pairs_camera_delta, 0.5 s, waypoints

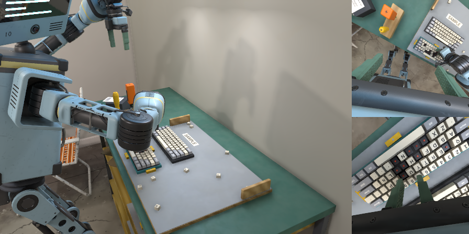R -127 112 1148, -11 87 47, -3 -48 88, 28. L -252 -319 1174, 6 90 43, 66 29 -70, 110. Base. Camera 1516, -5 -90 -43

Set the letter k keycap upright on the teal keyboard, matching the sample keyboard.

R: position x=+120 y=+39 z=-93 rotation rx=-0.8 ry=+30.3 rz=+14.9 | L: position x=+0 y=+0 z=+0 | base forward=+0 left=+0 turn_left=+0.0
